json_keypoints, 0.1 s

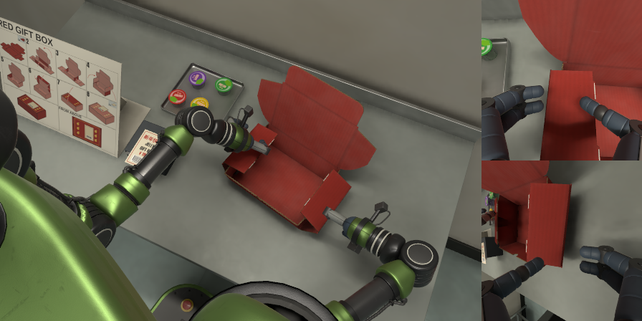R 492 -183 103, 24 55 -80, 15 -83 -53, 48, tips 0 -33 129, 12 32 131, -12 32 130. L 581 128 96, 61 -4 -79, -7 -100 0, 48, tips 0 33 130, 12 -32 131, -12 -32 131. Base. Camera 75 -215 1147, 36 28 -89, 58 -82 -2
{"right": {"points": [463.7, -249.3, 198.4, 486.9, -154.7, 120.5, 497.2, -210.9, 84.6], "thumb": [0.0, -32.9, 129.3], "index": [11.5, 32.0, 130.7], "middle": [-11.5, 31.6, 130.5]}, "left": {"points": [507.4, 133.3, 190.5, 578.8, 94.4, 96.0, 583.4, 162.2, 96.0], "thumb": [0.0, 33.2, 130.1], "index": [11.5, -31.9, 131.0], "middle": [-11.5, -31.8, 130.6]}, "base": [0.0, 0.0, 0.000]}

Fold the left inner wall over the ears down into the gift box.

{"right": {"points": [463.9, -249.6, 198.2, 487.1, -155.1, 120.3, 497.3, -211.1, 84.4], "thumb": [0.0, -32.8, 129.3], "index": [11.5, 32.0, 130.6], "middle": [-11.5, 31.7, 130.4]}, "left": {"points": [495.7, 128.5, 189.8, 567.7, 90.5, 95.2, 571.1, 159.2, 95.2], "thumb": [0.0, 33.3, 130.3], "index": [11.5, -32.0, 130.9], "middle": [-11.5, -31.7, 130.5]}, "base": [6.9, 9.9, -0.012]}
